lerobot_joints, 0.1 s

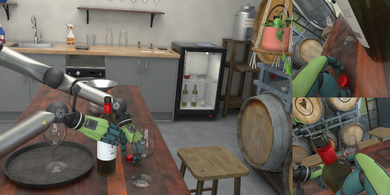R joints 37 17 -40 94 22 -53 82, 652 14 975, 23 75 -62, 95 -30 -1, 96, tips 15 -12 123, 21 106 124, 4 106 125, -13 107 122, -28 104 102. L joints 63 15 -69 36 86 -44 -36, 733 121 817, 0 -1 -100, -72 69 -1, 54, tips 15 -13 124, 23 -82 125, 6 -81 125, -10 -40 66, -21 -39 60. Camera 805 -998 1425, -2 96 -29, 100 4 6
{"right_j1.pos": 37.0, "right_j2.pos": 16.7, "right_j3.pos": -39.9, "right_j4.pos": 94.0, "right_j5.pos": 21.6, "right_j6.pos": -53.4, "right_j7.pos": 81.5, "right_grip.pos": 100, "right_thumb_x.pos": 14.9, "right_thumb_y.pos": -12.1, "right_thumb_z.pos": 123.1, "right_index_x.pos": 21.1, "right_index_y.pos": 105.7, "right_index_z.pos": 124.2, "right_middle_x.pos": 4.0, "right_middle_y.pos": 106.3, "right_middle_z.pos": 125.3, "right_ring_x.pos": -12.5, "right_ring_y.pos": 106.7, "right_ring_z.pos": 121.6, "right_little_x.pos": -28.2, "right_little_y.pos": 104.4, "right_little_z.pos": 102.2, "left_j1.pos": 63.4, "left_j2.pos": 14.7, "left_j3.pos": -68.8, "left_j4.pos": 36.0, "left_j5.pos": 85.6, "left_j6.pos": -44.5, "left_j7.pos": -35.5, "left_grip.pos": 56, "left_thumb_x.pos": 15.2, "left_thumb_y.pos": -12.6, "left_thumb_z.pos": 124.1, "left_index_x.pos": 23.4, "left_index_y.pos": -81.6, "left_index_z.pos": 125.4, "left_middle_x.pos": 6.4, "left_middle_y.pos": -80.7, "left_middle_z.pos": 124.8, "left_ring_x.pos": -9.8, "left_ring_y.pos": -39.7, "left_ring_z.pos": 65.6, "left_little_x.pos": -21.2, "left_little_y.pos": -38.9, "left_little_z.pos": 59.7}

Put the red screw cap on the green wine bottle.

{"right_j1.pos": 37.0, "right_j2.pos": 16.7, "right_j3.pos": -39.9, "right_j4.pos": 94.0, "right_j5.pos": 21.6, "right_j6.pos": -53.4, "right_j7.pos": 81.5, "right_grip.pos": 97, "right_thumb_x.pos": 14.9, "right_thumb_y.pos": -7.1, "right_thumb_z.pos": 124.1, "right_index_x.pos": 21.1, "right_index_y.pos": 100.7, "right_index_z.pos": 125.2, "right_middle_x.pos": 3.9, "right_middle_y.pos": 101.3, "right_middle_z.pos": 125.3, "right_ring_x.pos": -12.5, "right_ring_y.pos": 101.7, "right_ring_z.pos": 121.6, "right_little_x.pos": -28.1, "right_little_y.pos": 101.4, "right_little_z.pos": 104.2, "left_j1.pos": 63.4, "left_j2.pos": 14.7, "left_j3.pos": -68.8, "left_j4.pos": 35.9, "left_j5.pos": 85.6, "left_j6.pos": -44.5, "left_j7.pos": -35.5, "left_grip.pos": 46, "left_thumb_x.pos": 15.2, "left_thumb_y.pos": -17.6, "left_thumb_z.pos": 124.1, "left_index_x.pos": 23.4, "left_index_y.pos": -76.7, "left_index_z.pos": 125.4, "left_middle_x.pos": 6.4, "left_middle_y.pos": -76.7, "left_middle_z.pos": 124.8, "left_ring_x.pos": -9.9, "left_ring_y.pos": -39.8, "left_ring_z.pos": 65.6, "left_little_x.pos": -21.4, "left_little_y.pos": -39.3, "left_little_z.pos": 59.2}
